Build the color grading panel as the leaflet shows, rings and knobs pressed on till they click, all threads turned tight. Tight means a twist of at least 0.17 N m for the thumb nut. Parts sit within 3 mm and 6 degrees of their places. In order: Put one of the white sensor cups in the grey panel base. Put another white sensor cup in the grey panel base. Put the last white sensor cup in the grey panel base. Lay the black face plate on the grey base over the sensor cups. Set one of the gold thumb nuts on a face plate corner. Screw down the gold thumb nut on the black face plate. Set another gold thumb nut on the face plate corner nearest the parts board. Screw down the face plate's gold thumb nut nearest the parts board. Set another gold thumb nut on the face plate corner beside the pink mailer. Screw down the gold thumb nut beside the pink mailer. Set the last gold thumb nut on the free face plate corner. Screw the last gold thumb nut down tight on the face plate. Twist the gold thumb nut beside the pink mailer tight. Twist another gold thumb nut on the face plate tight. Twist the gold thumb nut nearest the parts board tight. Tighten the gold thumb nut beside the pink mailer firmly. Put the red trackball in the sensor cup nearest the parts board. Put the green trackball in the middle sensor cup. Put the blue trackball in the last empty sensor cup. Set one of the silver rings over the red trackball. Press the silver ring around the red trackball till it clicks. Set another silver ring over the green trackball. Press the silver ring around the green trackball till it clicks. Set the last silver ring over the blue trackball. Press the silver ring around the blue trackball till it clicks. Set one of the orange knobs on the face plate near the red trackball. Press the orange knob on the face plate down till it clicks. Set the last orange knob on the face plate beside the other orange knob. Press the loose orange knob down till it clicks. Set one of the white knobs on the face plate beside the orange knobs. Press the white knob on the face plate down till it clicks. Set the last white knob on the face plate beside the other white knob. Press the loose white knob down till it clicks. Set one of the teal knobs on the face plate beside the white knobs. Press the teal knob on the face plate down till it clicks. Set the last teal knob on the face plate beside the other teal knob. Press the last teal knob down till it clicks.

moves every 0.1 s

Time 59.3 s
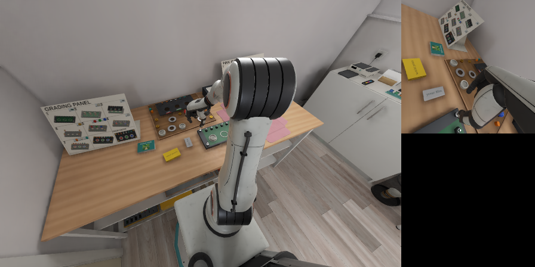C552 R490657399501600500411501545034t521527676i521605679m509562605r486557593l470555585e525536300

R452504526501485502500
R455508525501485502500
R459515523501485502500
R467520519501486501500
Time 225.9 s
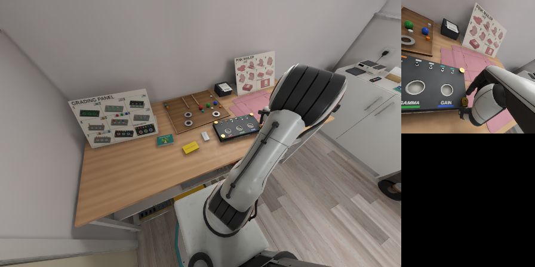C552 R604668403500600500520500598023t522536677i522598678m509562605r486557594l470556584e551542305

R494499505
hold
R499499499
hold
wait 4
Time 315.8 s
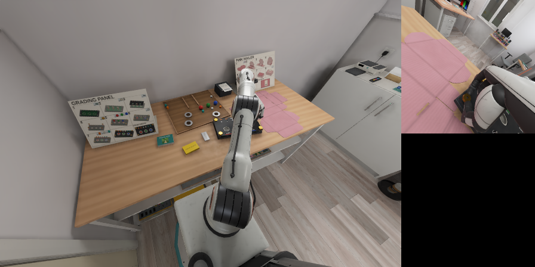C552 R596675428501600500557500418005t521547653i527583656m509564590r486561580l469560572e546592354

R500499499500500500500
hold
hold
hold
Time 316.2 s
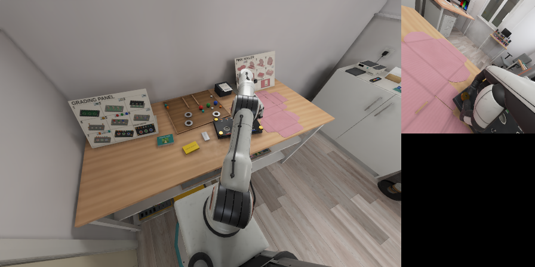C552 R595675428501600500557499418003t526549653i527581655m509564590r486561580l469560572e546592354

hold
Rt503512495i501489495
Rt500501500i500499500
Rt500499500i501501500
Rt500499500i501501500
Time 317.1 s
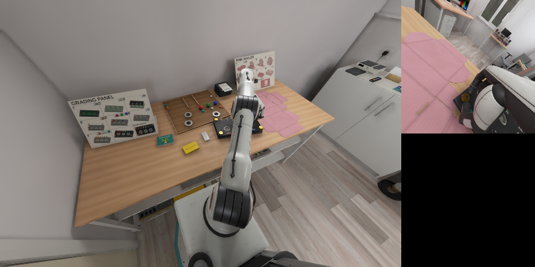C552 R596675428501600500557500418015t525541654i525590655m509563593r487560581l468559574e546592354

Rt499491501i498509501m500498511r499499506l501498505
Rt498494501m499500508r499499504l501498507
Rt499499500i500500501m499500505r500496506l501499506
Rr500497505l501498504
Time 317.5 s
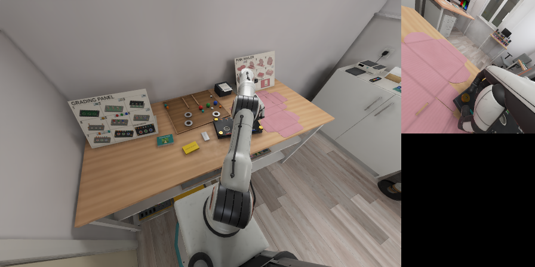C552 R596675428501600500557500418024t524534655i524596656m509562604r486557589l469556583e546592354

Rt500504500m500500502r500499506l501500503
Rt501507499i500497499m500500499r500500502l501500500
R499498499t501509498i501494498m500500495r500501497l501501497
R499494499t501508498i501493498r500500496
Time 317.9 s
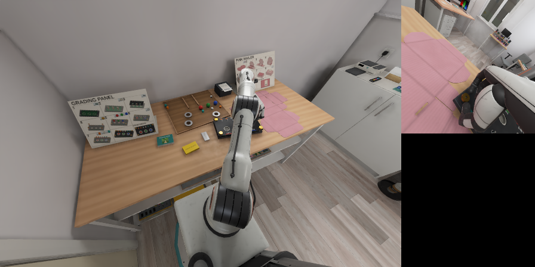C552 R596674428501600500557499418013t525542653i525591655m509562601r486557590l470556582e546592354

R500486499t499497501i499503501m500500503r500500503l500500502
R500477499t499494502i499505502m500500503r500500503l500500503
R500472499m500500503r500500503
R500471499m500500502l500500501
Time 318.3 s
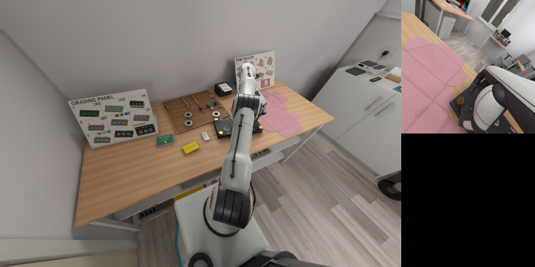C552 R596665428501600500557500418019t524538655i524595656m509562604r486557593l470556584e545589353

R500475498
R500482498
R499490498
R499496499
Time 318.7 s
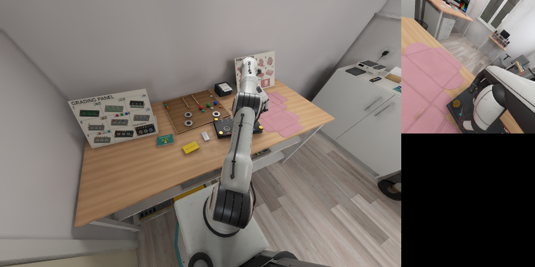C552 R596658428501600500557500418020t524537655i524595656m509561605r486557593l469556585e545588352

hold
hold
hold
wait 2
R499499498
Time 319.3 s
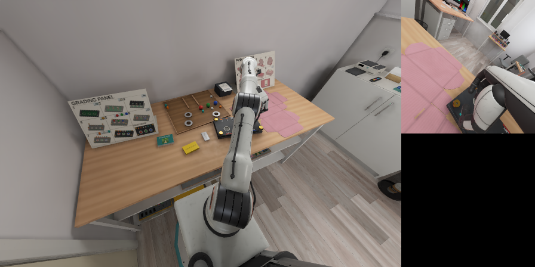C552 R596658428501600500557499418020t524537655i524595656m509561605r486557593l469556585e545588352

hold
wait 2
Rt500500501i499501502
Rt501493509i498511512
Rt500475520i497530520
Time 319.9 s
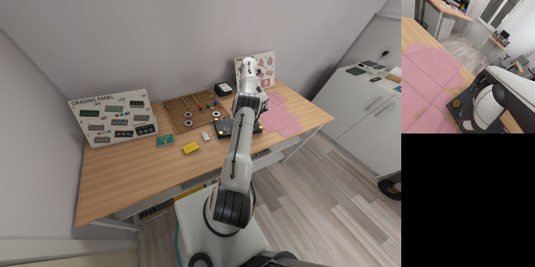C552 R596658428501600500557500418024t524535658i523600662m509562605r486557593l469556585e545588352

Rt499458519i498540516
Rt500459509i500532506
Rt498476500i501520499
Rt498490498
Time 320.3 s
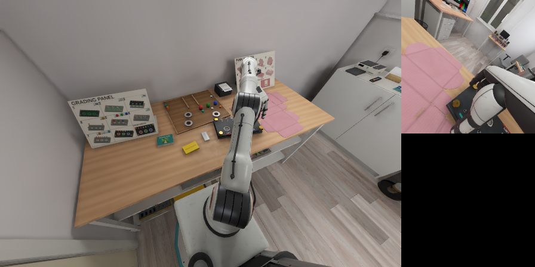C552 R596658428501600500557500418094t523488676i521645677m509562605r486557593l469556585e545588352

Rt498496499
hold
hold
R497493499500497500500t500505501i500490502
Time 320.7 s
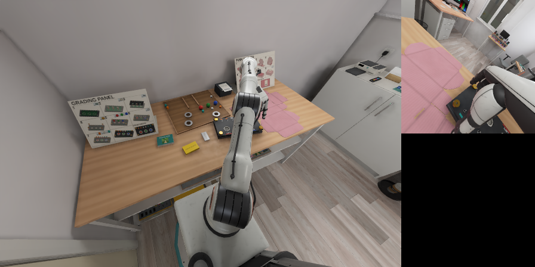C552 R596658428501600500557500418100t521484675i521649676m509562605r486557593l469556585e545588352

R492488501500493500500t500510502i500484502
R478485505500488500500t500515501i500485501
R465487509500485500500i500489500
R455489513501484500500i500489500
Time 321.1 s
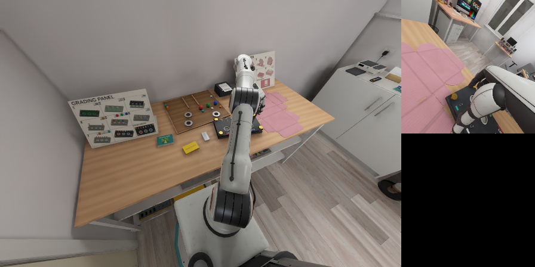C552 R587654430500600500570500428075t521499679i522629678m509562605r486557593l469556585e540579350

R450493514501483500500i500489500
R449496514500484500500t500502498i500489500
R449497515500484500500t500508500i500489500
R448498516500483501500t500512500i500488500
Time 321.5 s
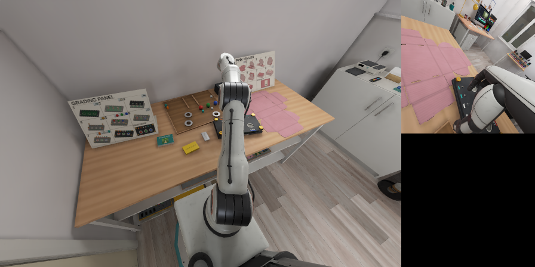C552 R565652437501600500585499448062t521504677i522614678m509562605r486557593l469556585e528574348

R448499515501483501500t500512500i500488500
R449499515501484501500t500511500i500488500
R448498515501484500500t500511500i500494500
R449499515500484500500t500511500i500496500
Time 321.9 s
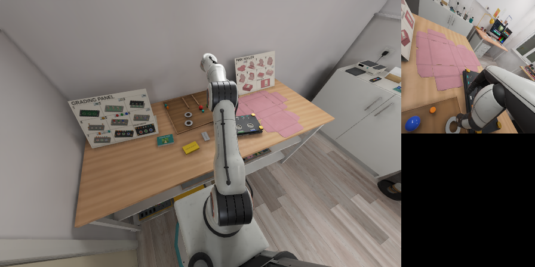C552 R543652444501600500596500471040t521520677i522601678m509562605r486557593l469556585e518573347

R449499515500483501500t500511500
R449500516501483501500t500511500
R450502515501483501500t501508499i501489498m500500499r500500499l501500499
R450508515501483501500t500501500i499499500m500501500r500500501l501500500
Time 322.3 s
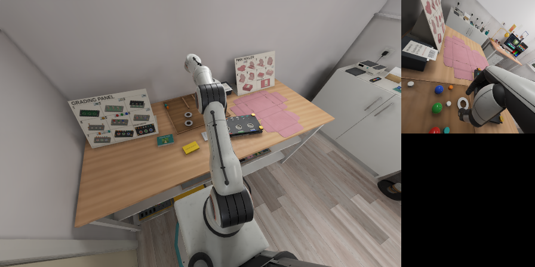C552 R520652451500600500600500496024t522533676i522596678m509561605r486557593l470556585e508576347

R453514515501484501500t500503499i500498499r500500501
R462523512501484501500t499501500i499505500m500500501
R474529508501484501500
R486525504501486501500
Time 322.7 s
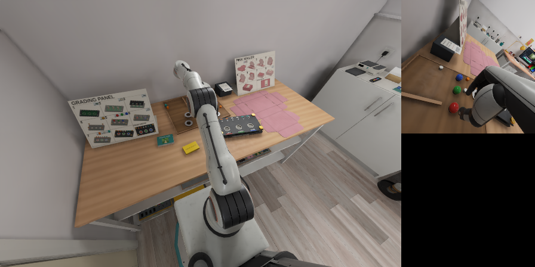C552 R504662457501600499598500520024t521535676i522598678m509562606r486557594l470556585e502580348

R496517501501490501500
R501507500
R502501500501499501500
hold
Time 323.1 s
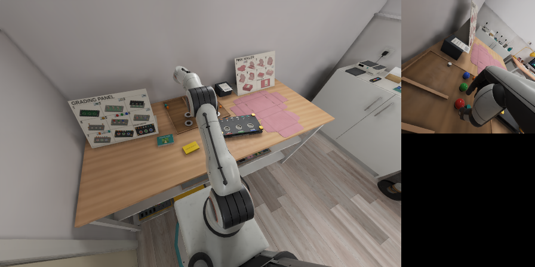C552 R502666457500600500596500529024t521535676i522598678m509562606r486557594l470556585e502578347

hold
R501500499
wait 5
R501499499
hold
hold
R501499499
hold
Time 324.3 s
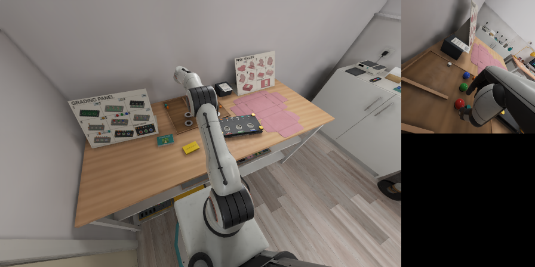C552 R502667457500600500596500529024t521535676i522598678m509562606r486557594l470556585e502577347

R501500500
R499503500
R498508501
R498512501
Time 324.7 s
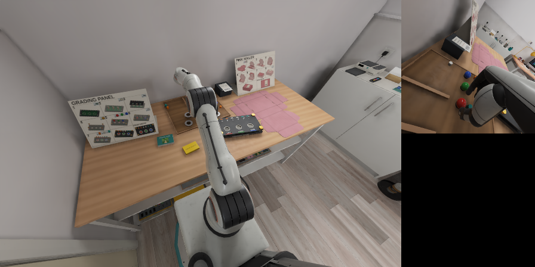C552 R502669458500600500596500529024t521535676i522598678m509562606r486557594l470556585e501579347

R499515501
R499514500
R500510499
R500504499
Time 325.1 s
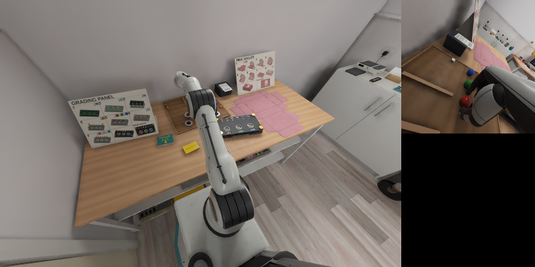C552 R501675458500600500596500529024t521535676i522598678m509562606r486557594l470556585e501582349

hold
hold
Rt500502500i499499500
Rt500508500i499494500
Rt500511500i500490500
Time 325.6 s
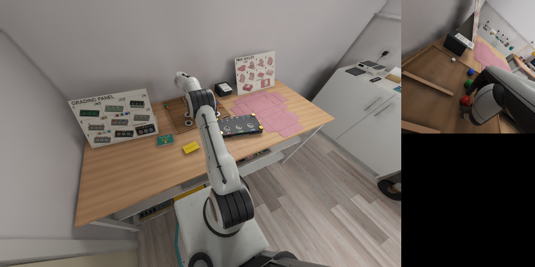C552 R501675458500600500596500529018t521539676i521595678m509562605r486557594l470556585e501582349

Rt500510500i501489500
Rt500499500i501500500
R501499499t501502498i501497498m500500497r500501497l500500498
Rt501504498m500499495r500500496l500500496
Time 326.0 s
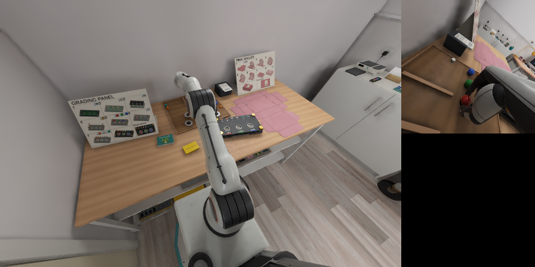C552 R501675458500600500596500529015t521540676i522592677m509562604r486557592l470556583e501582349

Rt501507499i500495499m500500495r500500496l501500496
Rm500500495r500500496l501501496
Rm500500495r500500496l501501496
Ri500494499m500500496r499500496
